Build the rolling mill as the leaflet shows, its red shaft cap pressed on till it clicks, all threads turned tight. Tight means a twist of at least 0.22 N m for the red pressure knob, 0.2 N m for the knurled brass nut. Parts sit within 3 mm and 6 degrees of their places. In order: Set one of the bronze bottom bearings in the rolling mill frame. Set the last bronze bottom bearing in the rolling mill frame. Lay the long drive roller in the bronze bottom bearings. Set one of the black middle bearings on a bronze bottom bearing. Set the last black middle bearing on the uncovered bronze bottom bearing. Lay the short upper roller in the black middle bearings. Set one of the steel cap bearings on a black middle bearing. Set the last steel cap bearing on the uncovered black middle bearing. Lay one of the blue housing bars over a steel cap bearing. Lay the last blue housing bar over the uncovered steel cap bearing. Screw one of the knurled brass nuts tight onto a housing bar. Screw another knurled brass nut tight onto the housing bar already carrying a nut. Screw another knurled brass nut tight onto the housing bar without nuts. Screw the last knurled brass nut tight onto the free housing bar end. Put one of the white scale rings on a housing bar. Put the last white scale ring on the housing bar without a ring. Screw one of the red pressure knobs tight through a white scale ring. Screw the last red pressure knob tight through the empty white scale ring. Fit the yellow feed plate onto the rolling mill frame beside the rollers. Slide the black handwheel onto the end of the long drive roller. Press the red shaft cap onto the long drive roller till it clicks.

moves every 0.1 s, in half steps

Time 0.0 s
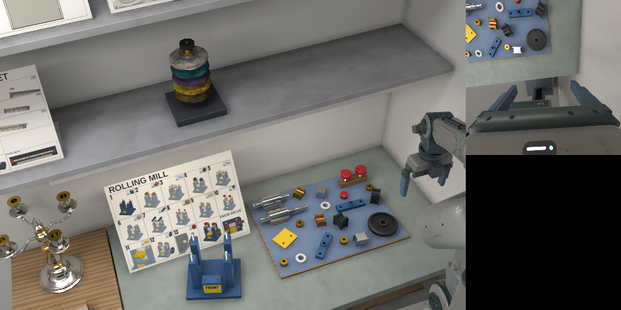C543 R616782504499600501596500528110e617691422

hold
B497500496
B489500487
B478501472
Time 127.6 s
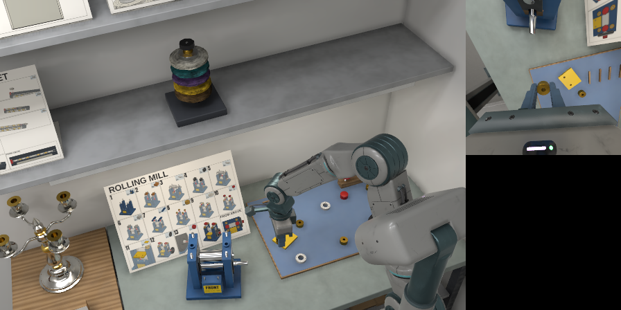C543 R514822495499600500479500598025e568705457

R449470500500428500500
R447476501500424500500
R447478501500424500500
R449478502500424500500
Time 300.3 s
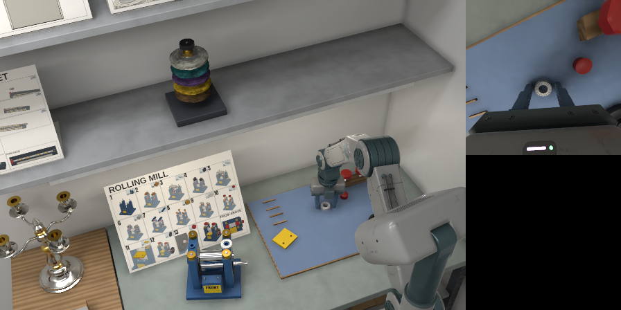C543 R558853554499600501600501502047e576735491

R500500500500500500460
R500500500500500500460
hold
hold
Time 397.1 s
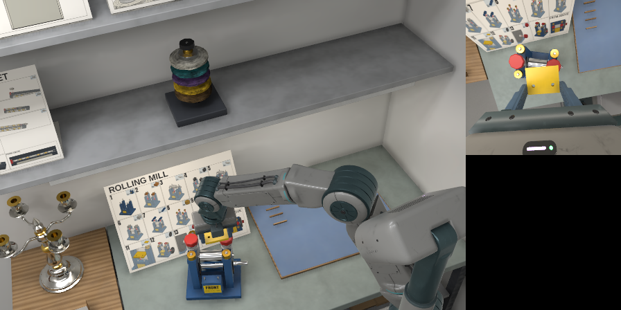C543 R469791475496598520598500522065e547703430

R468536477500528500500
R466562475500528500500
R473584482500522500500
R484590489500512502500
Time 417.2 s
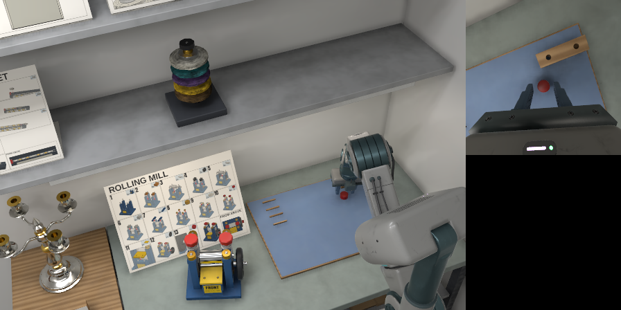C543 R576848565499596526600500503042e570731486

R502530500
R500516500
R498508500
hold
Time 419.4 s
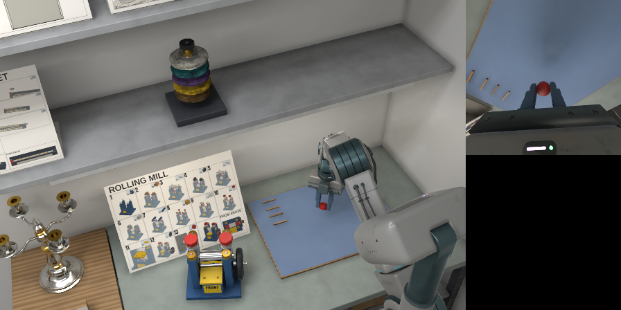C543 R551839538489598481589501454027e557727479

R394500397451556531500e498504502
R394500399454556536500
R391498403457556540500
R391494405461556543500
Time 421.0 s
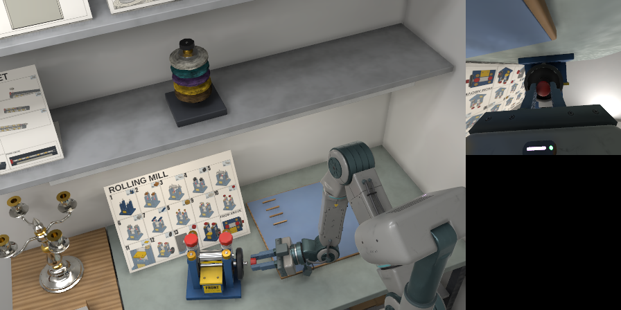C543 R492839487403525501500501400027e560736487

R500502500
hold
hold
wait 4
R498500500
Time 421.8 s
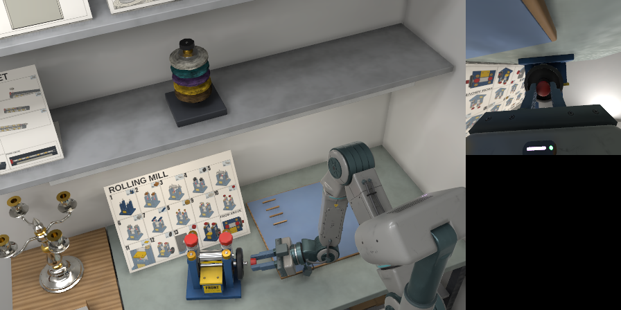C543 R492839487403526501500501400027e560737487

R496500499
R494500499500502498500
R492500498
R492500498500500498500
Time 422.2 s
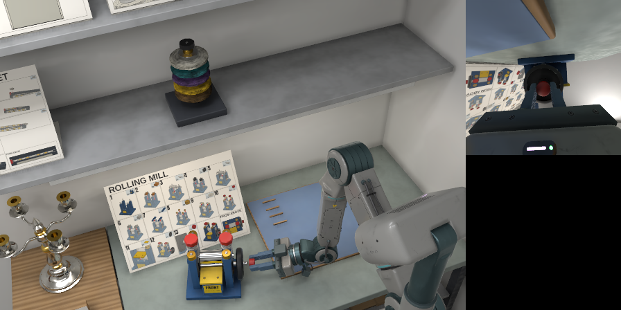C543 R491839487404526501499501400027e559736487

R490500500500500498500
R489498502
R490498500
R490500500
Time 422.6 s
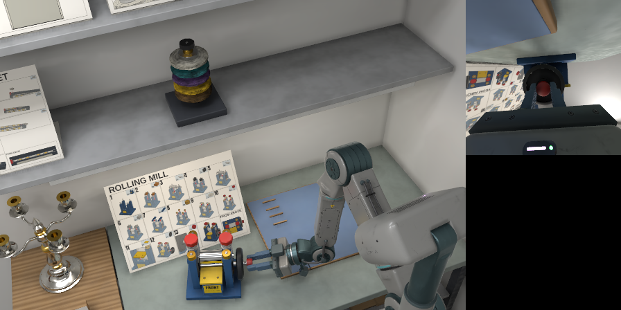C543 R489839487404527502499501400027e558736486

R488500500
R486498499
R488498500
R488498500
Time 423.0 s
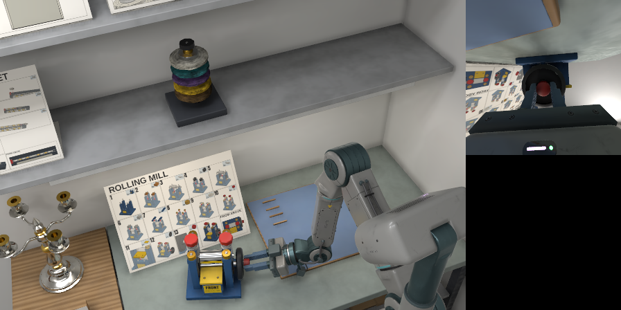C543 R487839487404528501499501400027e557736485

R488498500
R486498499
hold
hold
R494498501
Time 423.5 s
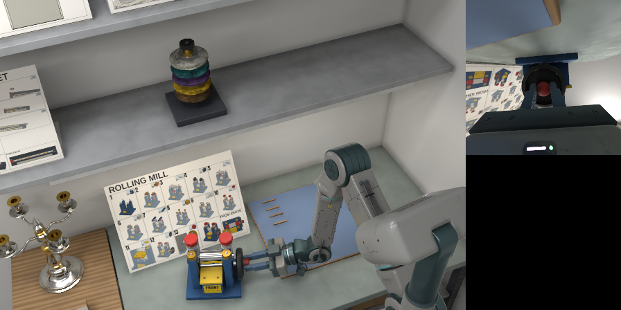C543 R487839487404528501499501400027e557736485

R500498500
R504498499
R508498500
R508498500
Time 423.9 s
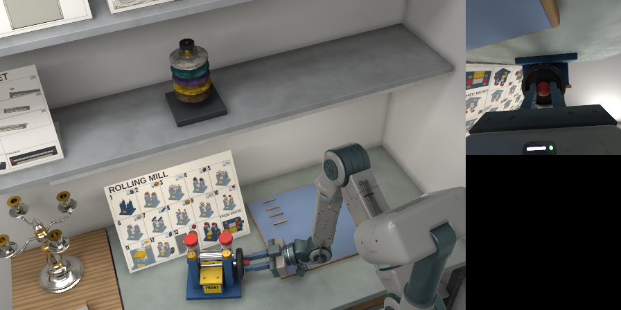C543 R487839487404527501499501400027e557736486

hold
hold
R504498501
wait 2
R500500500
hold
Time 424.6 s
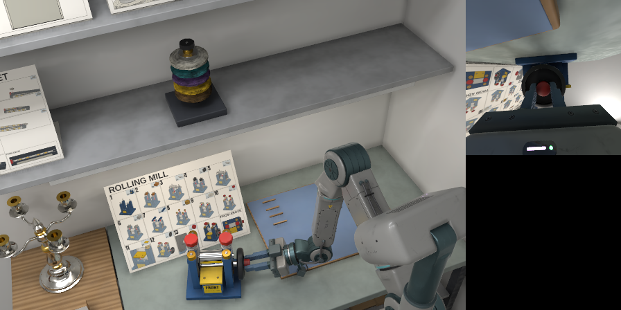C543 R487839487404527501499501400027e557736486

hold
hold
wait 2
R500500500500500500510
R500500500500500500508
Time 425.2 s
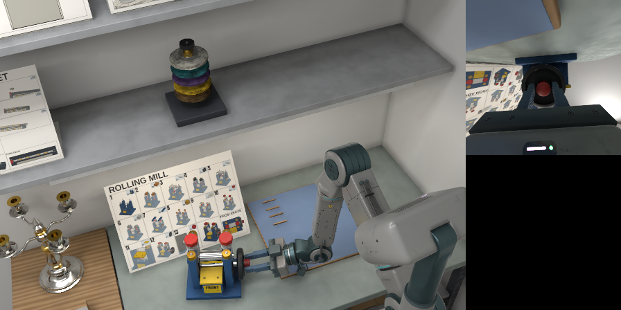C543 R487839487404527500500501400036e557736486

hold
hold
R506498499
R520496500
R541494500500502500517
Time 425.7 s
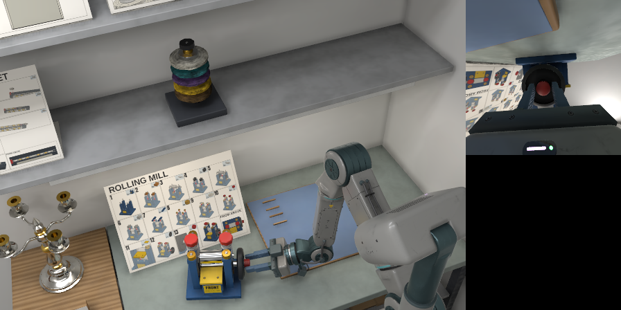C543 R488839487404527501500501400035e558736486

R561488500
R573480500500500500530
R579472502
R582470500500500500524
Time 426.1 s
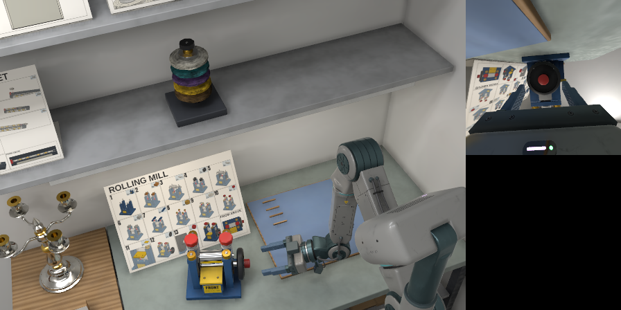C543 R503835487404528501499501400076e566732486

R582468500
R573470500500500500509
R555478501
R533486500
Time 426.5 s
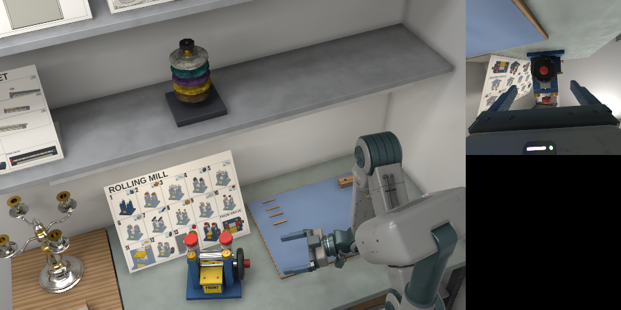C543 R516830487404528502498501400110e575726484

R514494501
hold
hold
hold
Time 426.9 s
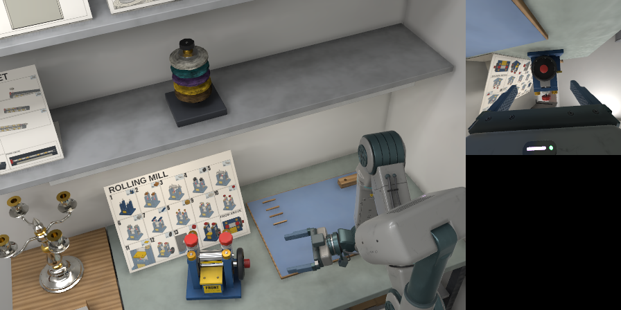C543 R519829487404528502499501400110e577725483

hold
hold
hold
hold
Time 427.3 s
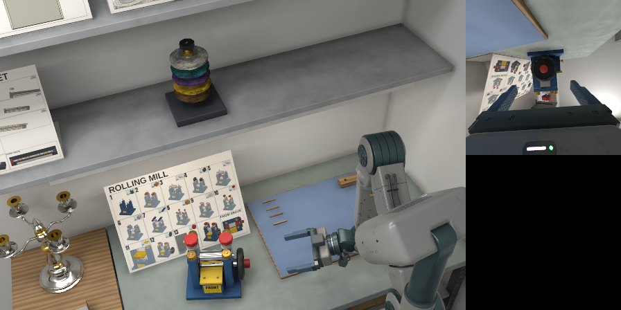C543 R519829487404527502499501400110e577725483

hold
hold
hold
hold
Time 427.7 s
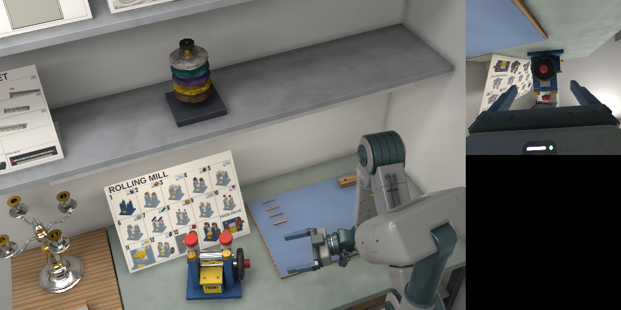C543 R519829487404527502499501400110e577725483

done
